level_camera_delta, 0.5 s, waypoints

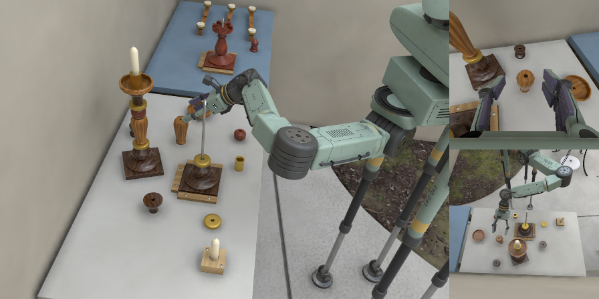R -48 832 1112, -72 65 25, 31 -1 95, 70. Camera 978, 5 66 75, 100 -7 0

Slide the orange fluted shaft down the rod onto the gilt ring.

R468563515499508501500
